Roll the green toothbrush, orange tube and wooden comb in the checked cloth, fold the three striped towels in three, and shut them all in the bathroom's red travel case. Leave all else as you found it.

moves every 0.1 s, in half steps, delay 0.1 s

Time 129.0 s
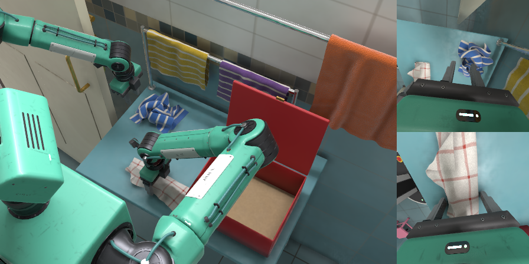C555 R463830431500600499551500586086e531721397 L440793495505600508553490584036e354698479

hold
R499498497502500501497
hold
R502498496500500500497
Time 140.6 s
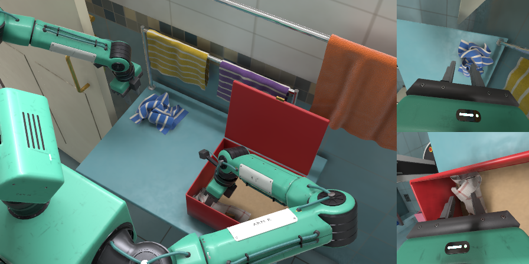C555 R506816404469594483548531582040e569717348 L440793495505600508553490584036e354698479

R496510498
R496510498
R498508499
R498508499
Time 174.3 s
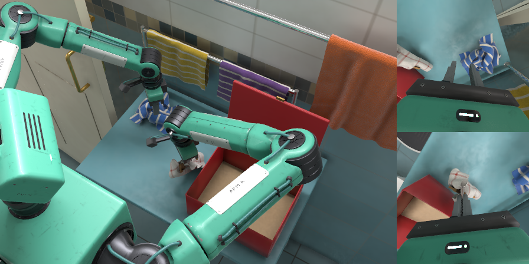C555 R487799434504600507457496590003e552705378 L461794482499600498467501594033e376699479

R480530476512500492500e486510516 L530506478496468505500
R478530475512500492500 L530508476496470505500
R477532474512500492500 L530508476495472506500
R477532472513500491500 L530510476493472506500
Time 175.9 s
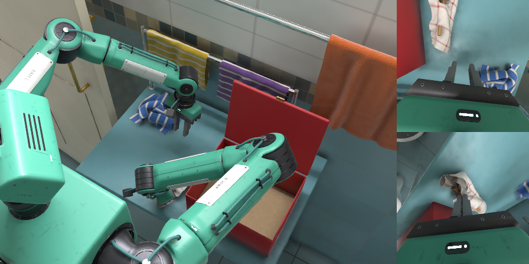C555 R474821420522591535455478587003e541723389 L482803466489598482420502560030e404708474

hold
L498498499
L497498501
hold
hold
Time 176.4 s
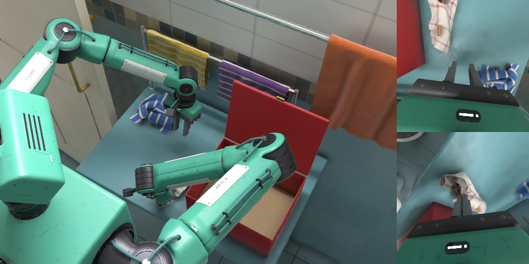C555 R474821420522591535455478587003e541723389 L482803466489598482420502560030e404708474

hold
L501500487497500501500
L507500475497498503497
L512502464496498505500
L514502458494500504500
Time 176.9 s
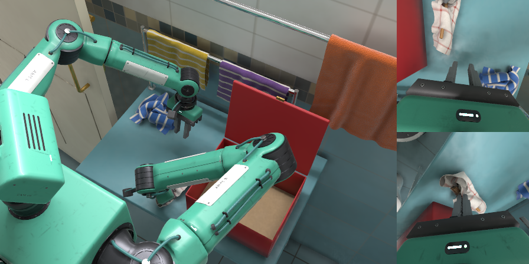C555 R474821420522591535455478587003e541723389 L483803463488597480419502559027e406709473

L513506457494500504500
L513508457494498504497e525510487
L510510458494498504500
L509512460
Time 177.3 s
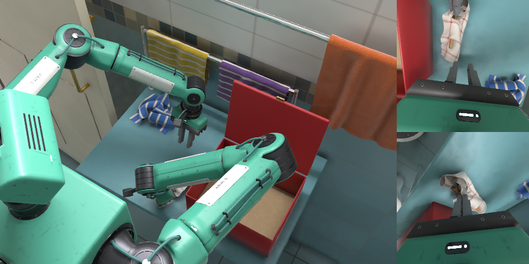C555 R474821420522591535455478587003e541723389 L486805454485596476419502558024e410711471

L507514461497500501500
L504516462497500501496
L503518464
L502522466
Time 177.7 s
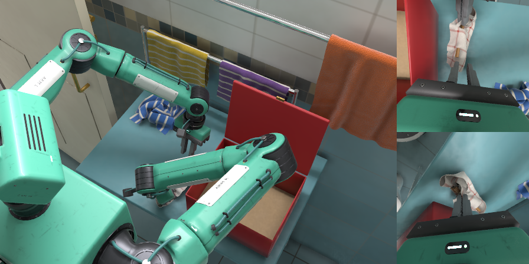C555 R474820420521591535455478587003e541723389 L488809446484595474419502558020e414714469

L500524471
L500522476
L499518482
L499512487
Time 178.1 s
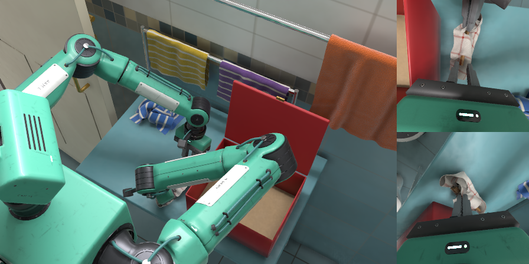C555 R474821420521591535455478587003e541723389 L488814440484595474419502558020e416717468

L497506492
hold
hold
hold
hold
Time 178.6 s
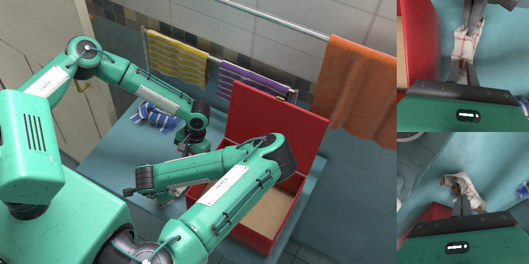C555 R474821420521591535455478587003e541723389 L488815439484595474419502558020e417719468

L499504497
L497508497e506504496
L495510496
L496510494
L494512493
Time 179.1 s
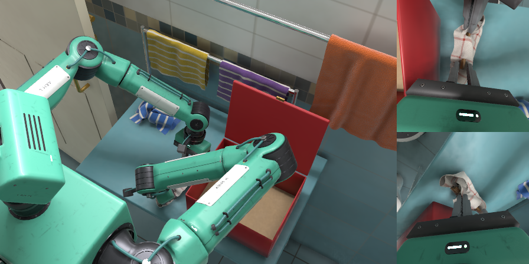C555 R474820420521591535455478587003e541723389 L488817439484595474419502558020e418719467

L494510495
hold
L499500497
hold
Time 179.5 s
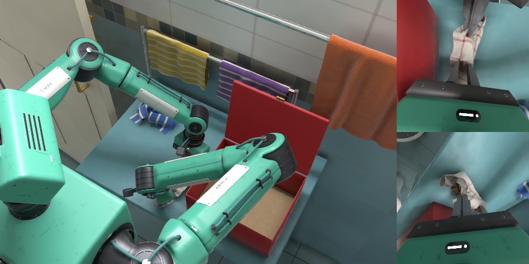C555 R474821420521591535455478587003e541723389 L487819438484595474419502558020e417720467

hold
hold
L498500499500500500495
hold
L498498499500500500495
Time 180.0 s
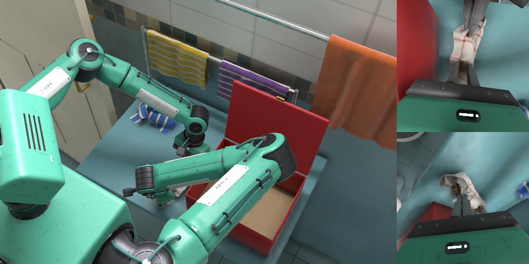C555 R474821420521591535455478587003e541723389 L487819438484595474419502558015e418720467

hold
L498498499500500500497
hold
L496498498500500500497
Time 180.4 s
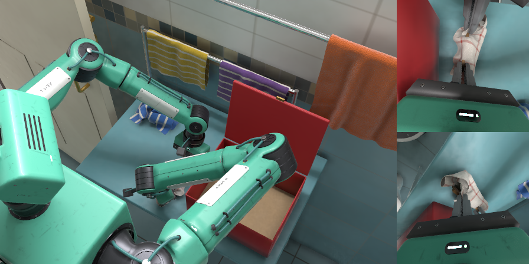C555 R474820420521591535455478587003e541723389 L487819438484595473419502558007e418720467

hold
hold
hold
hold
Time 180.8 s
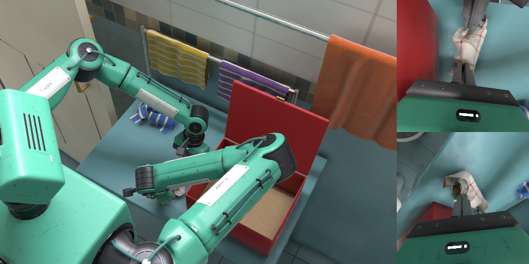C555 R474821420521591535455478587003e541723389 L487819438484595473419502558007e417720467

hold
L500498500
L503496503
L504496506
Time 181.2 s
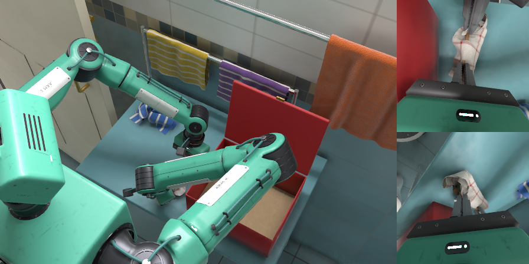C555 R474821420521591535455478587003e541723389 L487819438484595473419502558007e417720467

L506496507
L506496507
L505496509
L505494509
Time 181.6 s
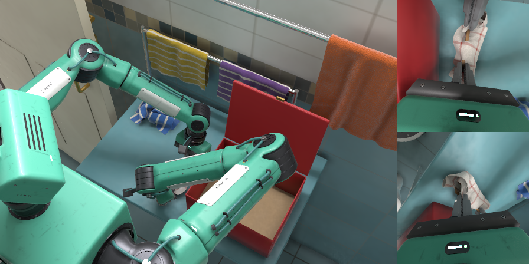C555 R474821420522591535455478587003e541723389 L488819440484595473419502558007e418721467

L505494509
L505494509
L506496507
L506496507
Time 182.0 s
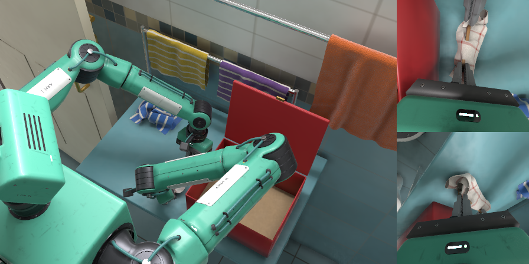C555 R474820420522591535455478587003e541723389 L490818442484595474419502558007e418721467

L505494509
L505494509
L505496509
L505496509
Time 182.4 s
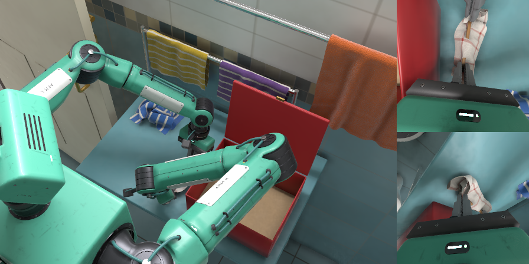C555 R474821420522591535455478586003e541723389 L491818444484595473419502558007e419722466

L504496511
L504496511e509500495
L505496509
L505494509
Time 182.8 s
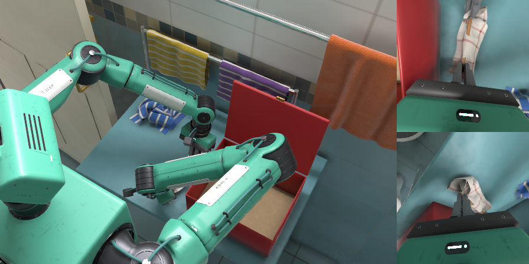C555 R474821420522591535455478587003e541723389 L492818446483595473419502558007e420722466

L505496509
L505496509
R498498499500500500500 L498498499500500500500
hold
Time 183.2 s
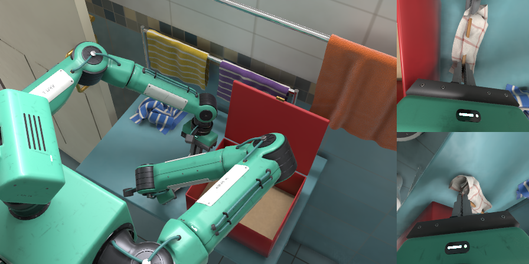C555 R475821420522591535455478586003e541723389 L493817448483595473419502558007e420722465

hold
hold
hold
hold
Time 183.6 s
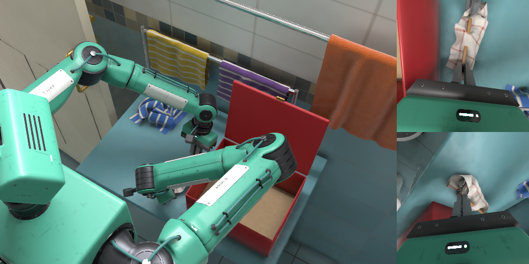C555 R475821420522591535455478586003e541723389 L493817447483595473419502558007e420722465

hold
hold
hold
hold
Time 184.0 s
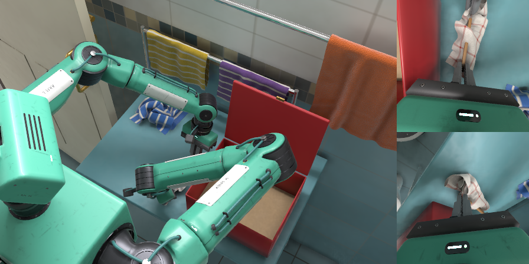C555 R475821420522591535455478586003e541723389 L493817447483595473419502558007e420722465

hold
hold
hold
hold
hold
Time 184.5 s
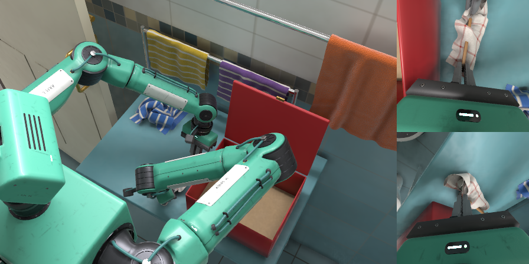C555 R475821420522591535455478587003e541723389 L493817447483595473419502558007e420722465

hold
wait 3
L500498500503498499500
L501498503
L502496505
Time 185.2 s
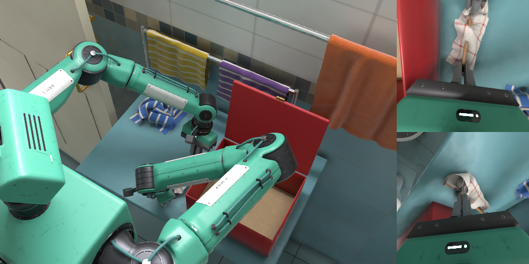C555 R475821420522591535455478587003e541723389 L493817448484595474418502558007e420722465

L504496506
L504498506
L504498506
L504498506
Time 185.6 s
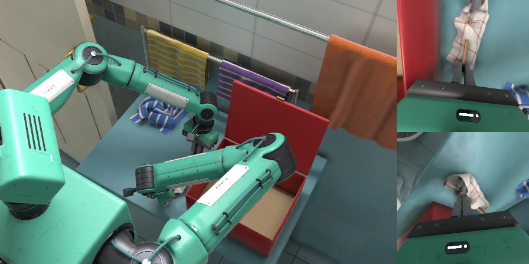C555 R475821420522591535455478587003e541723389 L494817449484595474418502558007e421722465

L504496506
L504496506
L504498506
L502498505
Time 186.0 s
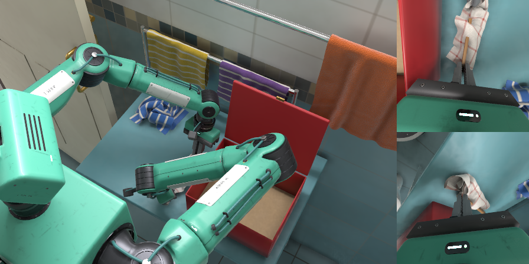C555 R475821420522591535455478587003e541723389 L495817451483595474418502558007e421723465

L502496505
L504496506
L504498506
L502498505
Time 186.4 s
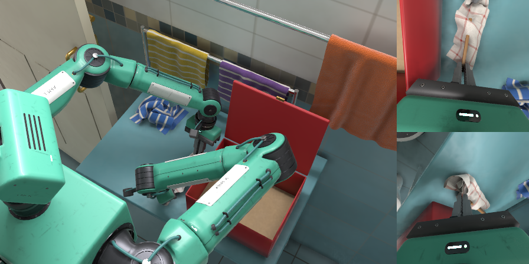C555 R475821420522591535455478587003e541723389 L497816452484595474418502558007e422723464

L502496505
L504496506
L504496506
L502498505
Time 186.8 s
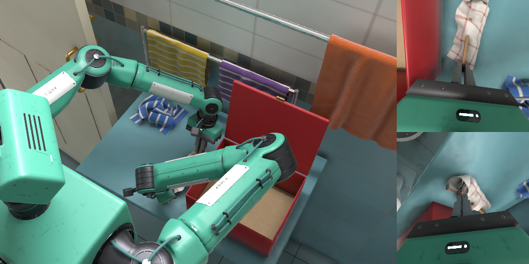C555 R475821420522591535455478587003e541723389 L498816454484595474418502558007e423723464

L502498505
L501496507
L502496505
L502496505
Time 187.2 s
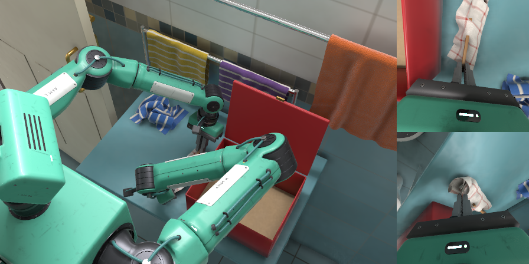C555 R475821420522591535455478587003e541723389 L498816456484595474418502557007e423724463

L504496506
L504496506
L502498505
L504496506
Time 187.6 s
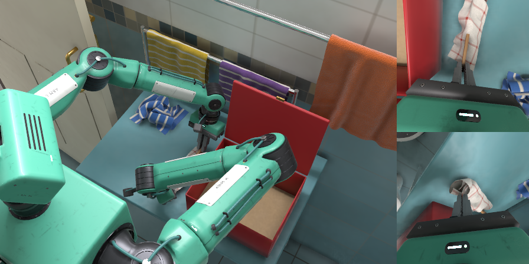C555 R475821420522591535455478587003e541723389 L499816457484595474418502558007e424725463

L504496506
L504496506
L501496507
L501496507
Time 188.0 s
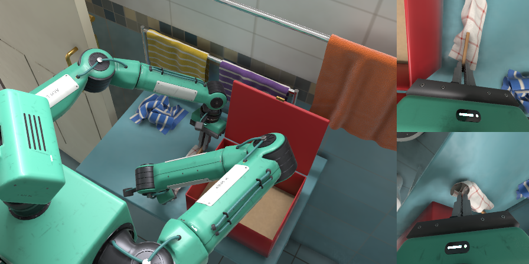C555 R475821420522591535455478587003e541723389 L501815459484595474418502558007e425725462

L502496505
L502496505
L504494506
L503496503
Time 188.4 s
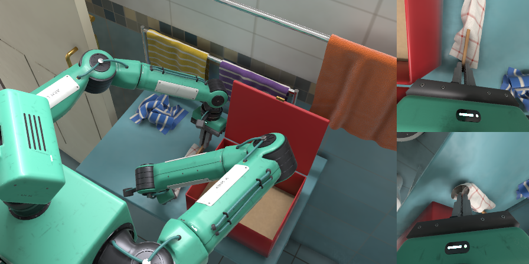C555 R475821420522591535455478587003e541723389 L501815460484595474418502557007e426726461

Le510500493
L498498499
hold
hold
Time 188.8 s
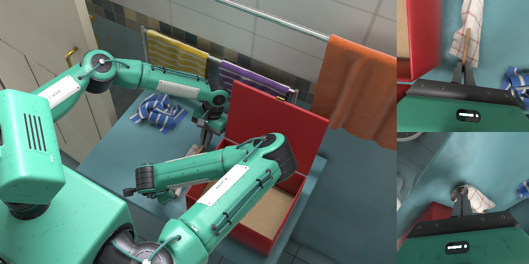C555 R475821420522591535455478586003e541723389 L502815461484595474418502558007e427725461

hold
hold
hold
hold
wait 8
